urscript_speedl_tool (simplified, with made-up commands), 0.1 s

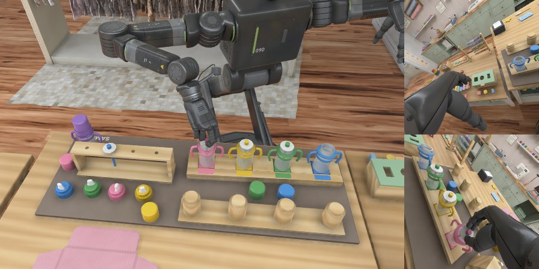R 10 703 679, 0 100 0, 51 0 -86, 18, tips 15 30 124, 24 63 126, 7 64 126, -10 42 59, -22 41 54. L 569 504 863, 0 100 0, -30 0 95, 96, tips 15 12 123, 21 -106 124, 4 -106 125, -13 -107 122, -28 -104 102. Base. Camera 855, 0 71 70, 100 1 0

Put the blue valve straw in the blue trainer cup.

right: speedl(in_tool([-0.002, 0.000, -0.016, 0.00, 0.00, 0.00]), a=5)
right: rq_move(205)
right: set_thumb([0.000, 0.000, 0.000])
right: set_index([0.000, 0.000, 0.000])
right: set_middle([0.000, 0.000, 0.000])
right: set_ring([0.000, 0.003, 0.021])
right: set_little([0.000, 0.000, 0.000])
left: speedl(in_tool([0.000, 0.000, 0.000, 0.00, 0.00, 0.00]), a=5)
left: rq_move(0)
left: set_thumb([0.000, 0.000, 0.000])
left: set_index([0.000, 0.000, 0.000])
left: set_middle([0.000, 0.000, 0.000])
left: set_ring([0.000, 0.000, 0.000])
left: set_little([0.000, 0.000, 0.000])
set_base([0.000, 0.000, 0.00])
